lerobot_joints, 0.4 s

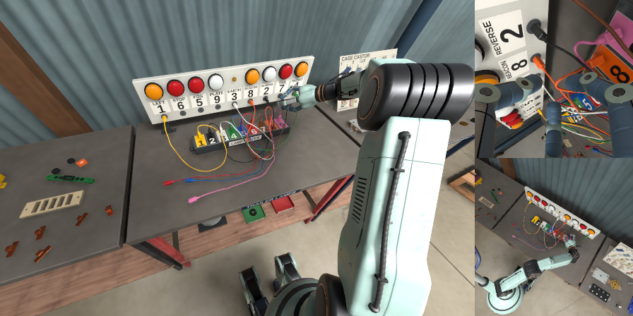R joints 36 31 78 -106 -64 -64, 623 -210 162, 69 50 -53, -72 35 -60, 30, tips 0 -23 147, 20 11 146, -20 11 147. Torso joints 160. Base. Head -18 50. Camera 54 186 567, 61 -20 -76, -31 -95 0
{"j1.pos": 36.5, "j2.pos": 31.3, "j3.pos": 78.3, "j4.pos": -106.2, "j5.pos": -64.3, "j6.pos": -64.1, "grip.pos": 21, "thumb_x.pos": 0.0, "thumb_y.pos": -22.9, "thumb_z.pos": 146.6, "index_x.pos": 19.8, "index_y.pos": 11.3, "index_z.pos": 146.4, "middle_x.pos": -19.6, "middle_y.pos": 11.2, "middle_z.pos": 146.7, "t1.pos": 160.5, "forward.pos": 0.0, "left.pos": 0.0, "turn_left.pos": 0.0, "pan.pos": -18.3, "tilt.pos": 49.7}

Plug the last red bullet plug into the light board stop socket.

{"j1.pos": 31.3, "j2.pos": 20.1, "j3.pos": 94.2, "j4.pos": -110.3, "j5.pos": -63.5, "j6.pos": -73.2, "grip.pos": 21, "thumb_x.pos": 0.0, "thumb_y.pos": -23.0, "thumb_z.pos": 146.6, "index_x.pos": 19.6, "index_y.pos": 11.1, "index_z.pos": 145.6, "middle_x.pos": -19.5, "middle_y.pos": 11.2, "middle_z.pos": 146.8, "t1.pos": 160.5, "forward.pos": 0.0, "left.pos": 0.0, "turn_left.pos": 0.0, "pan.pos": -18.2, "tilt.pos": 49.6}
